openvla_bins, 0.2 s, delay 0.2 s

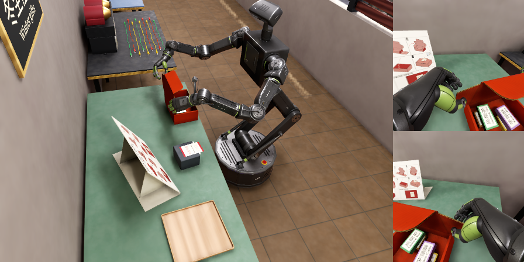R -223 -350 1852, 18 98 6, -95 19 -25, 20, tips 15 28 124, 21 63 125, 4 64 125, -13 65 122, -28 67 109. L -116 -152 1621, -26 10 96, 94 -19 27, 28, tips 15 -25 124, 21 -68 125, 4 -68 125, -12 -69 121, -28 -71 109. Base. Camera 1198, 3 -73 -68

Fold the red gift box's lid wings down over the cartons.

128 128 128 128 128 128 18 128 130 128 128 126 128 128 125 128 128 125 128 128 124 128 128 128 129 128 128 128 39 128 127 128 128 131 128 128 131 128 128 131 128 128 131 128 128 128 128
